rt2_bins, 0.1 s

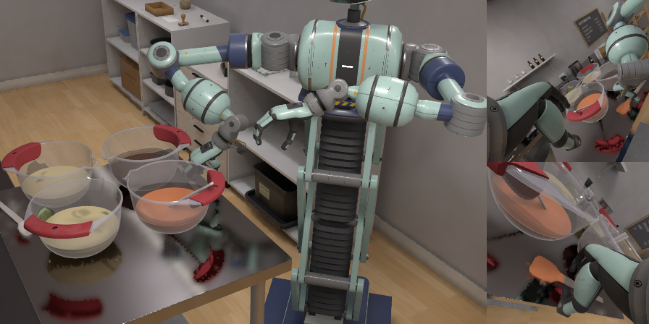R 285 -403 34, -17 -9 -98, 46 -89 0, 23, tips 16 20 107, 17 73 107, 6 43 74, -10 41 66. L 429 -161 270, 11 -32 -94, -28 90 -34, 59, tips 15 -10 124, 21 -84 126, 4 -84 125, -13 -84 122. Camera 1859 98 988, -86 -20 -47, -23 97 1

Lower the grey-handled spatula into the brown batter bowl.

0 126 122 124 127 129 134 194 128 128 128 128 128 128 128 128 128 128 128 128 128 128 128 128 128 128 98 128 128 128 128 128 128 128 128 128 128 128 128
